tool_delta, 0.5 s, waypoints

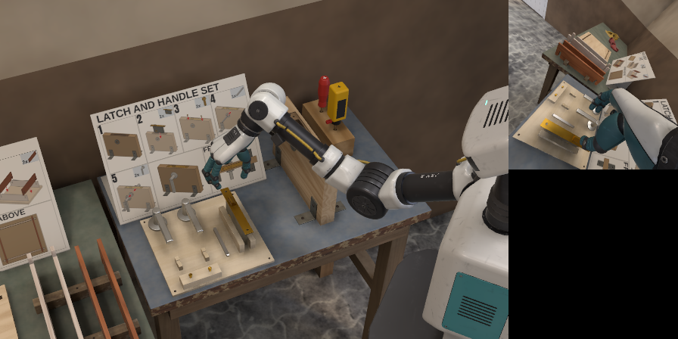R -57 1293 1257, 0 100 -1, -92 0 -40, 55, tips 15 11 124, 24 80 125, 6 84 125, -10 40 66, -22 39 60. Base. Camera 1498, 0 71 71, 100 0 0

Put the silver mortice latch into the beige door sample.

R501484575500500500481t500514499i500492500m501489499r500500499l501500498 B500500500
